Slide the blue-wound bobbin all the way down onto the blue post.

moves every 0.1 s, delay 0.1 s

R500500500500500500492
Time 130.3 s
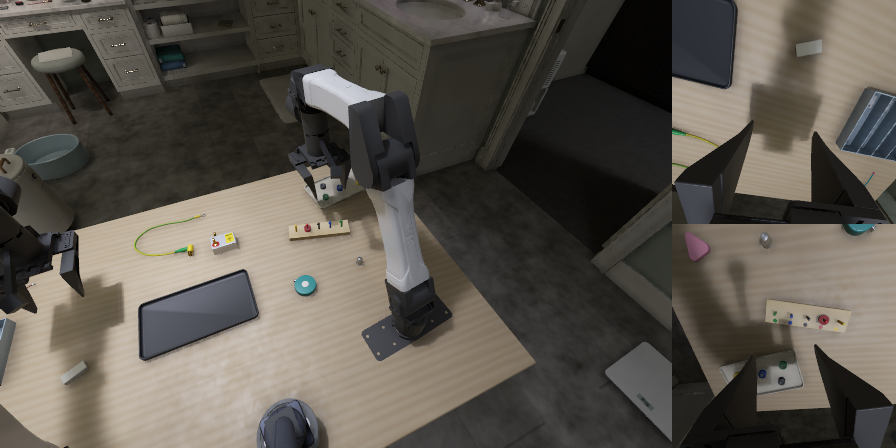C550 R494635388500600498412499452075 L365638316501600500413501451075

R500503508501501501500
R500508521502502503485
R502515538504504505500
R504521555506506506492
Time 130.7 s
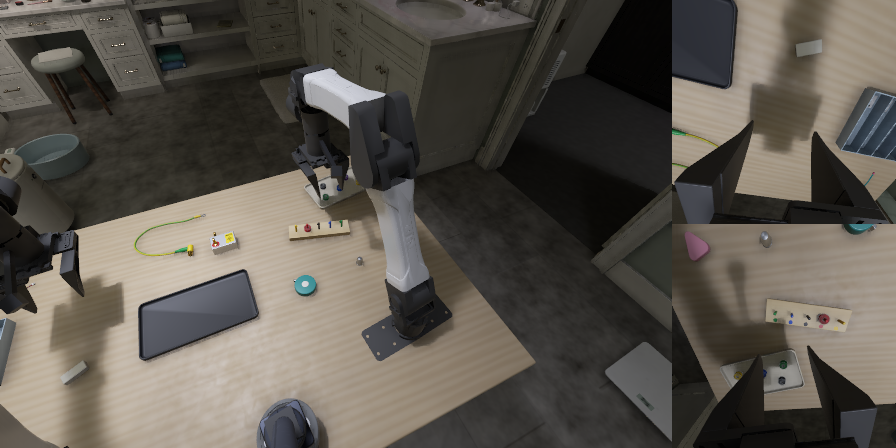C550 R494636389499600498412499453058 L365638316501600500413501451075

R506527564507507506500
R507530564507506506491
R506529559506505505500
R505528551505503505497
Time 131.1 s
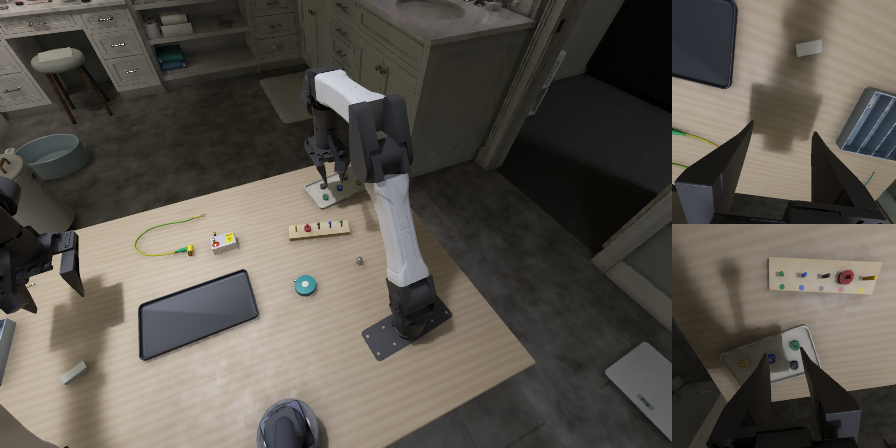C550 R497642406495600504408497460041 L365638316501600500413501451075

R504527542504502504500
R504527533503501503500
R504526524501501502500
R504526516
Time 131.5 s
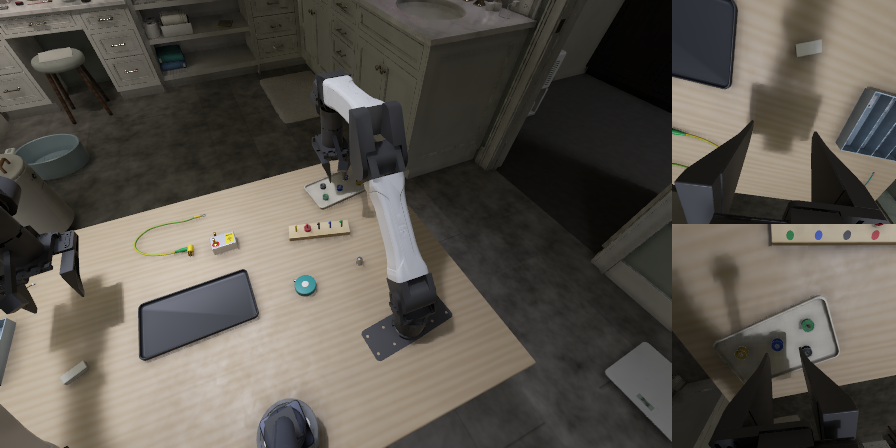C550 R500649417493599508407497463038 L365638316501600500413501451075

R503523510499500501500
R502518505
R501515502498499500500
R501515499
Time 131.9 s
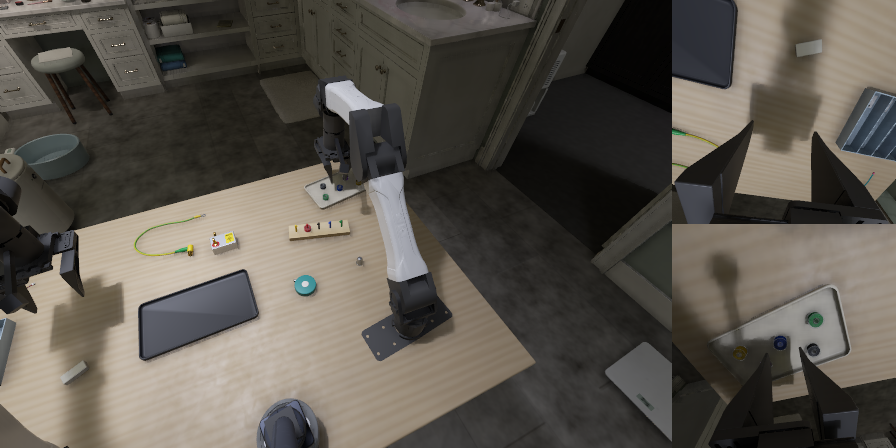C550 R500653420493599510407496464038 L365638316501600500413501451075

R501514499496499500500
R501513498
hold
hold
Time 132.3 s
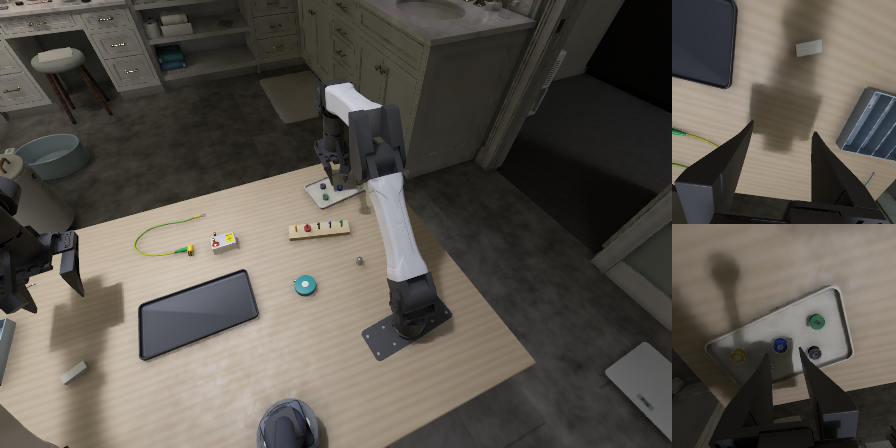C550 R501655420493599508407496464038 L365638316501600500413501451075

hold
R503513500497500500500
R505517500497501499500
R506520500496501499500
R506521499495501498500
R505521499
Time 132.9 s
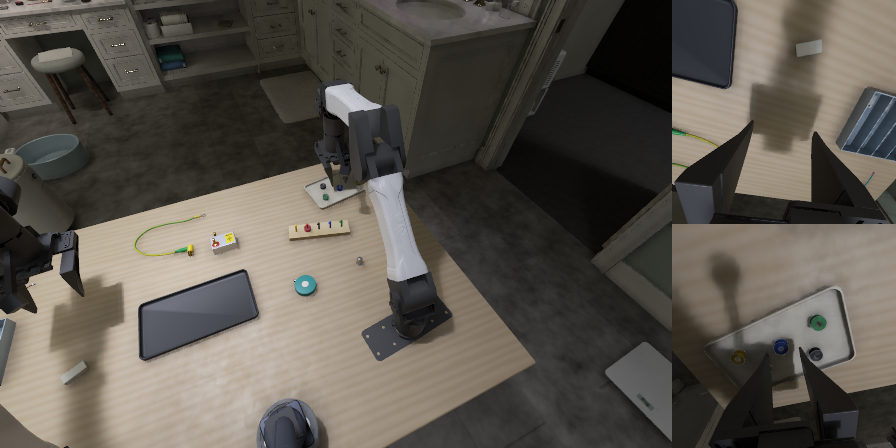C550 R501656420493599508407496465038 L365638316501600500413501451075

R504519498
R503515499497500499500
hold
R503511499498500499476
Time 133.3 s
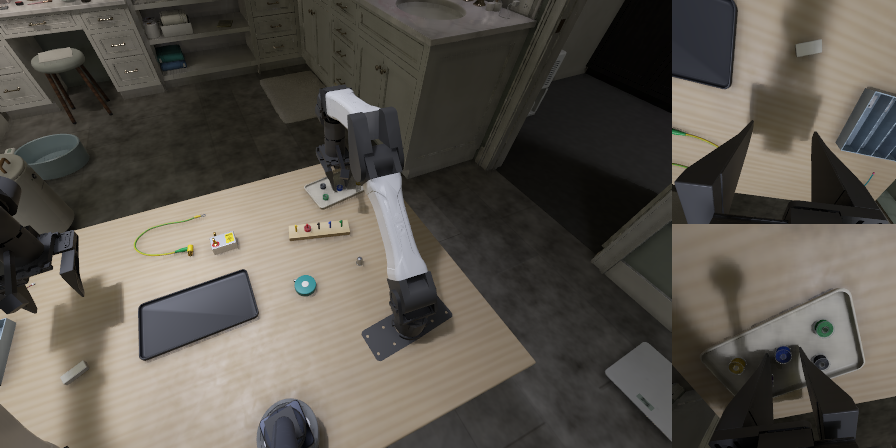C550 R502659420494600505406496465038 L365638316501600500413501451075

hold
hold
hold
hold
R503511499497500499492
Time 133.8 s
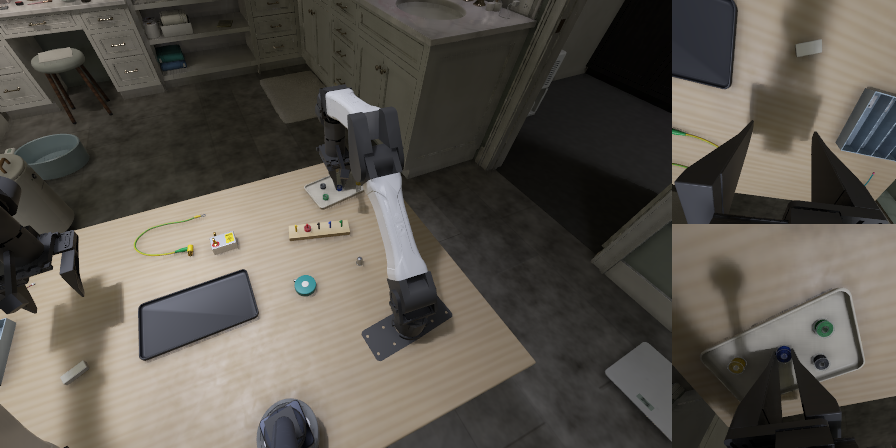C550 R502659420494600505406496465019 L365638316501600500413501451075

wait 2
R499490496500500500500
R496471491503500501500
R492458481504499502500
R490449470505499502500
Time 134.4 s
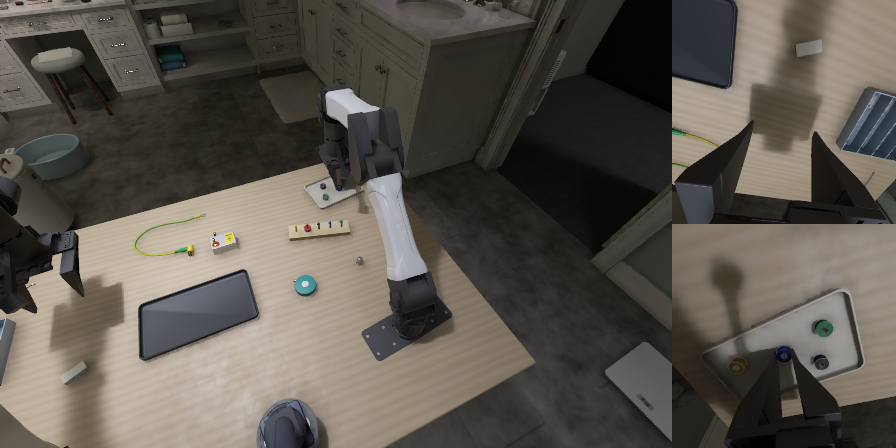C550 R501658419494600504406496465019 L365638316501600500413501451075

R485447462507498503500
R481455456507498503500
R482470449505498503500
R485484446503498502500
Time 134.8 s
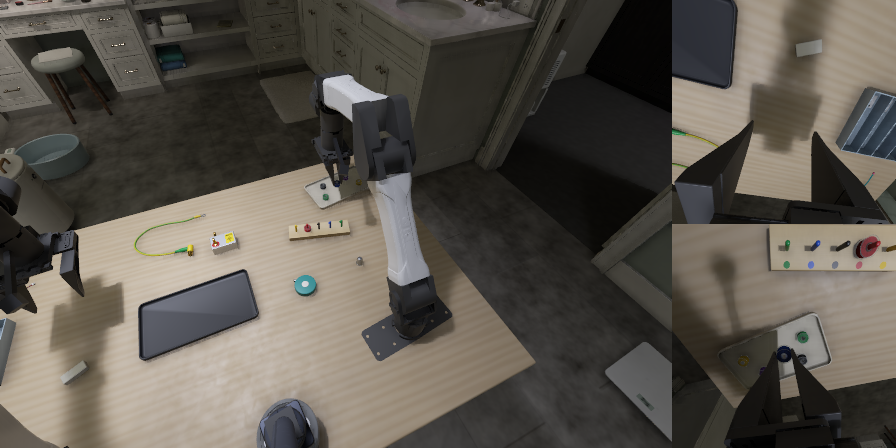C550 R498644407492599508408496462019 L365638316501600500413501451075

R489494448
R492499454503500501500
R494501463504501501500
R496503470504501501500
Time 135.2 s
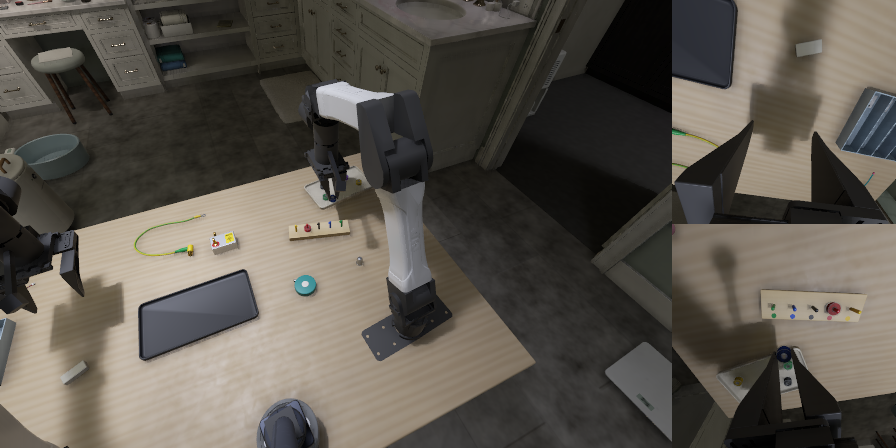C550 R495643390492599506409495459019 L365638316501600500413501451075

R497504477
R499505482
R499505488
R499503492
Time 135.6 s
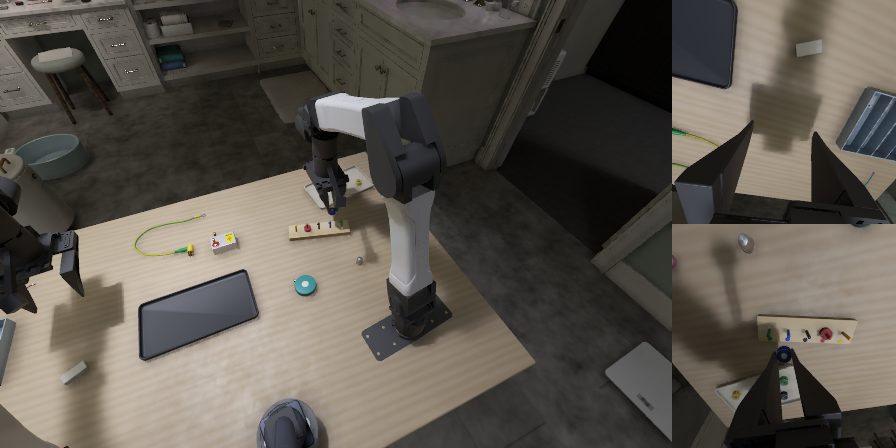C550 R494645381492599506409495458019 L365638316501600500413501451075

R498502496503501501500
R498502498
R499505499501501499500
R501510498499501498500
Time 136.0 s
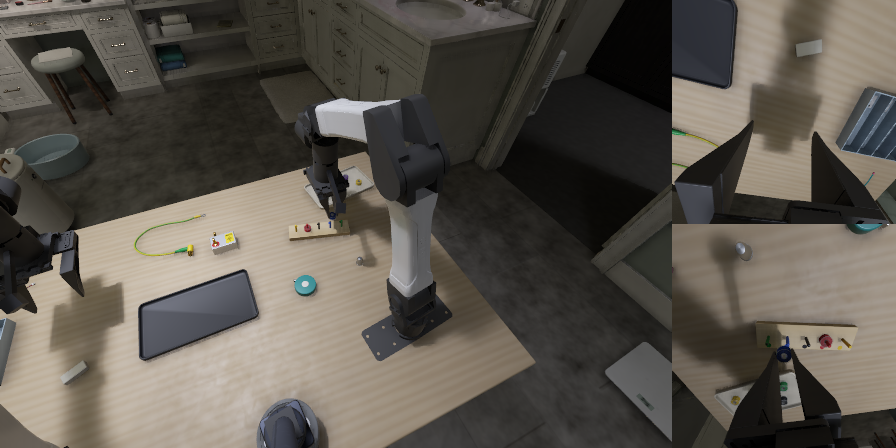C550 R494647379492599507409495459019 L365638316501600500413501451075

R501509498
R501509498
R501509497498500498500
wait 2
R497508498498499498500
R495508498499498499500
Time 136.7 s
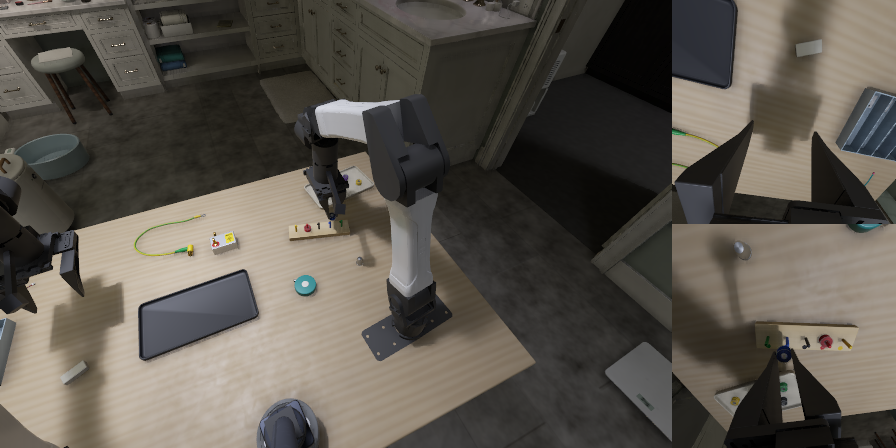C550 R494648379492599507409495459019 L365638316501600500413501451075

R494509498
R495509499499498499500
hold
R498509499
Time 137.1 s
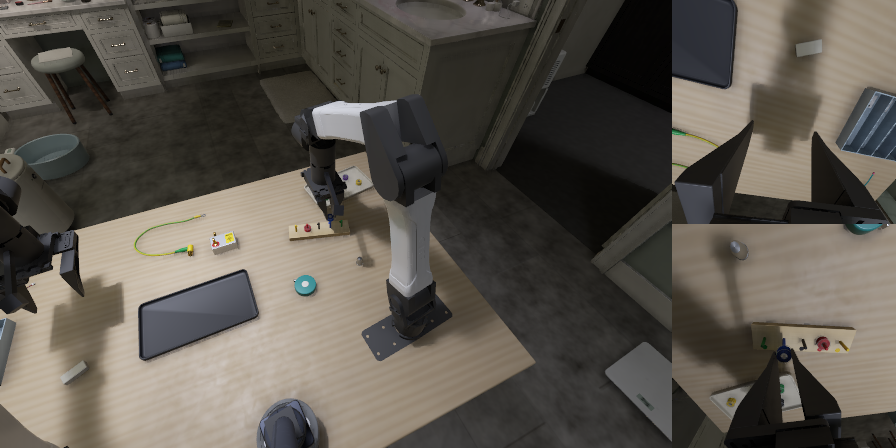C550 R493648379492599506410495457019 L365638316501600500413501451075

R499509499498500499500
hold
R499508499
hold
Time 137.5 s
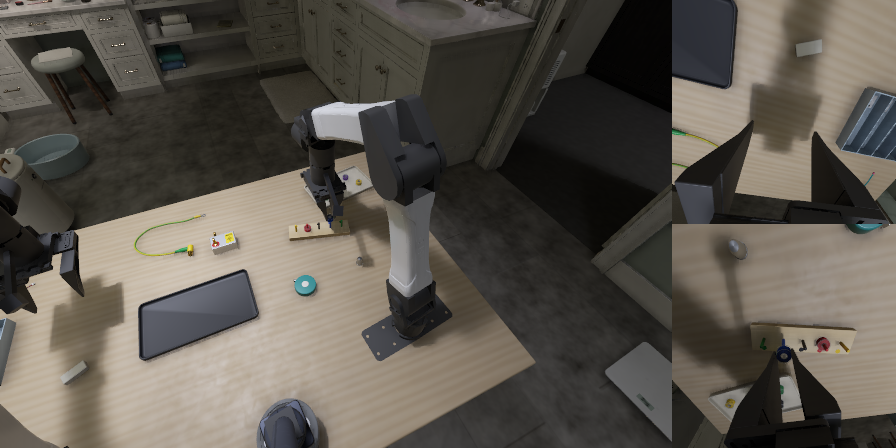C550 R493649379492600506410495457019 L365638316501600500413501451075

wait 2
R501507500
R503508501498501499500
hold
R502509501
hold
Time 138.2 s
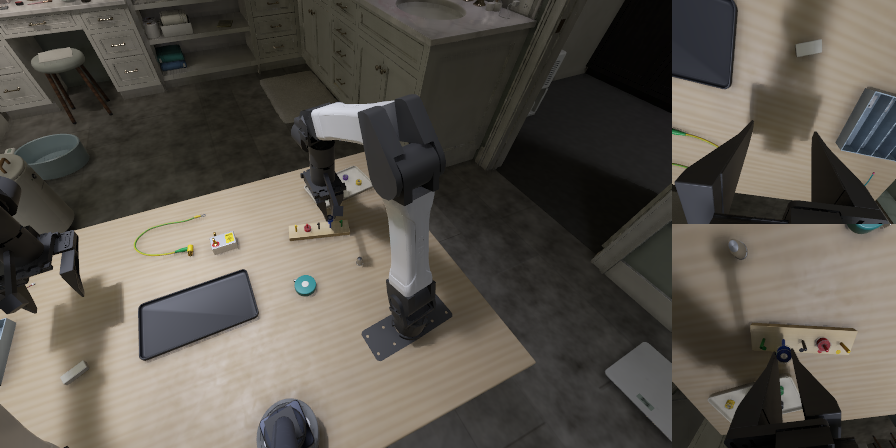C550 R493649379492600505410495458019 L365638316501600500413501451075

R502508501
hold
hold
hold
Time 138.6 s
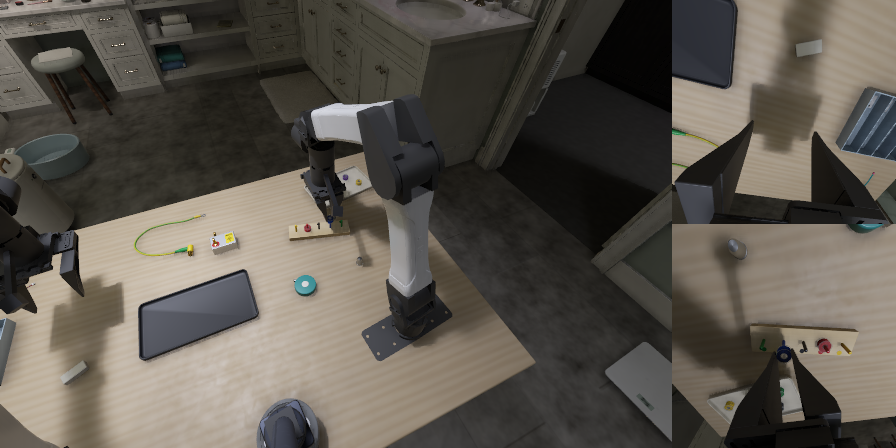C550 R493650379493600505409495458019 L365638316501600500413501451075

hold
R501509497497500498500
R501510495496500497500
R502512494495499497500
R503512495
R503510495496500497500
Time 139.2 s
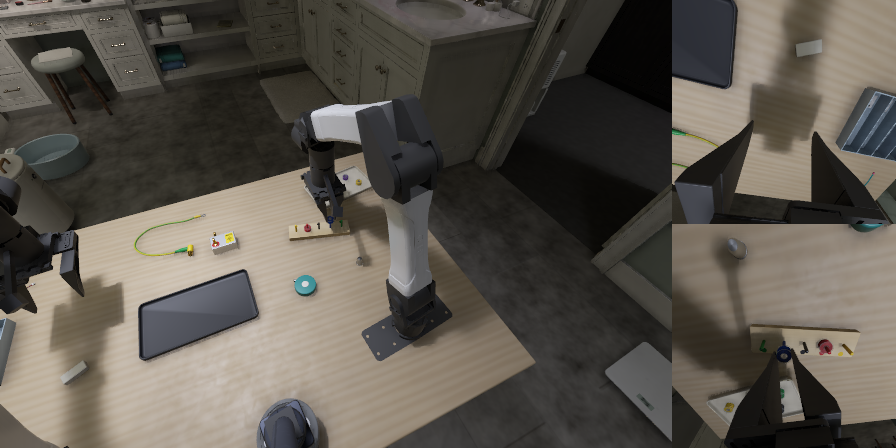C550 R493651379493600504410496458019 L365638316501600500413501451075

R503509496
hold
R503507496497500498500
hold
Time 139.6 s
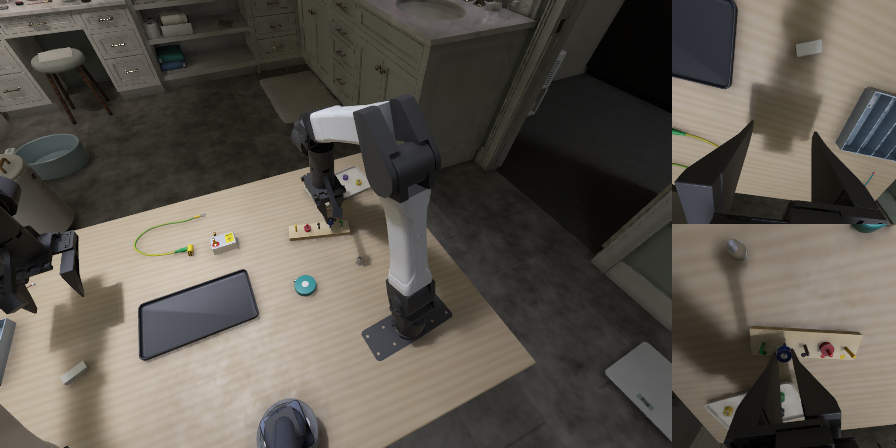C550 R493652379494600503409496458019 L365638316501600500413501451075

hold
R501510498498500499500
R500513499499500499500
R500517500
R500520500499500500500
R501521500
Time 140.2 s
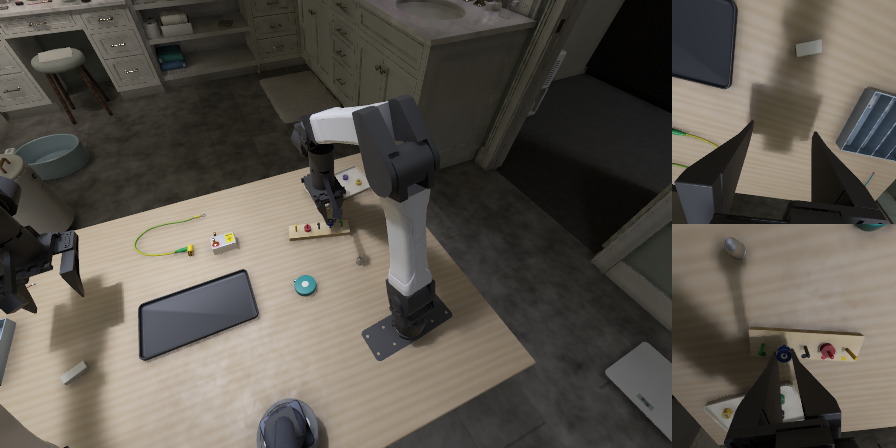C550 R493653379494600503409496458019 L365638316501600500413501451075

R501519499
R501517498499500499500
R500514498
R501512498
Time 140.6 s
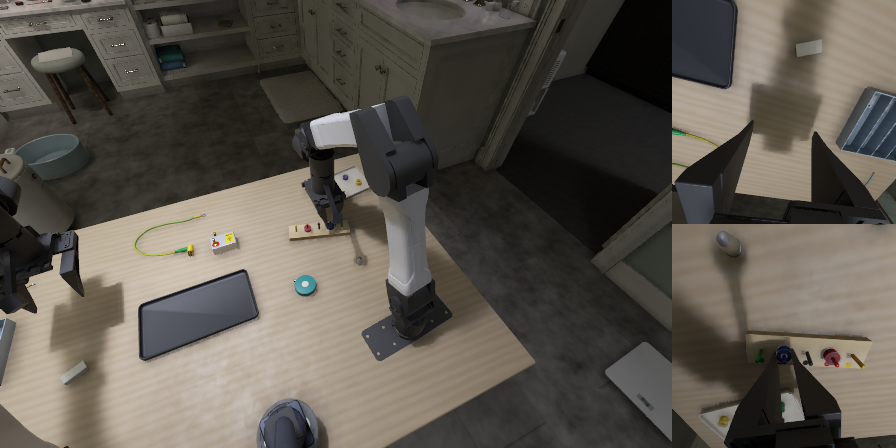C550 R493657379494600503409496458019 L365638316501600500413501451075

R501511497498500499500
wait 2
R501508498499500499512
R500505499500500500500
R500504499
R501501499
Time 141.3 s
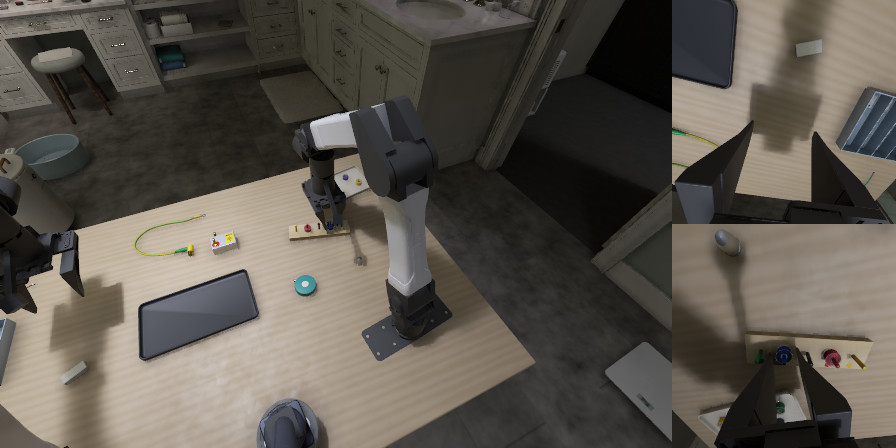C550 R493657379494600503410496458031 L365638316501600500413501451075

R500491499
R501478498
R502466497499500499500
R502455498499500499500
R502449497
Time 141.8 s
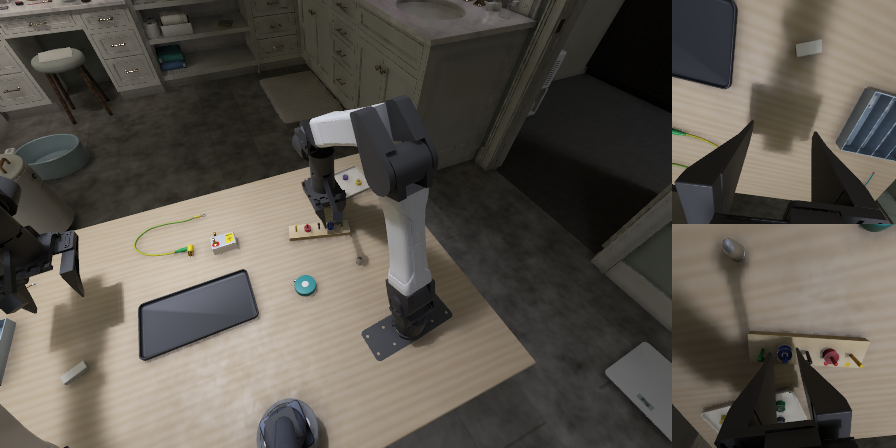C550 R494654378495600501409496458031 L365638316501600500413501451075

R503448494
R502454495500500500500
R501462497501500501500
R501473499
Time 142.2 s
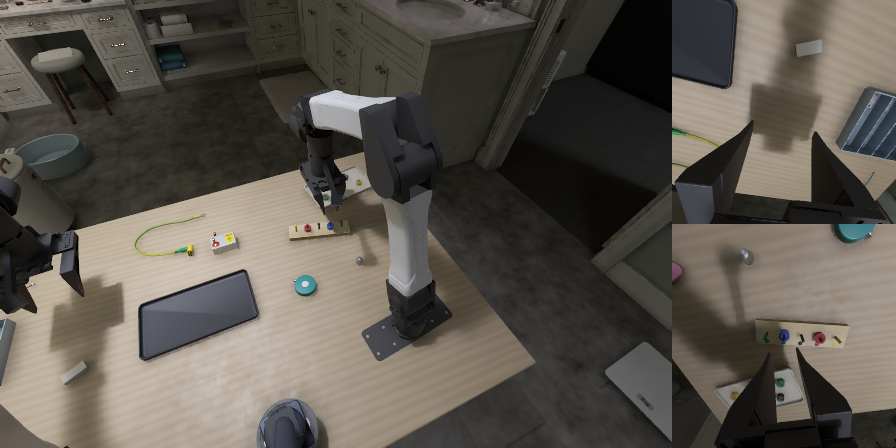C550 R493641379494600502409496458031 L365638316501600500413501451075

hold
hold
R500490499502500501500
hold
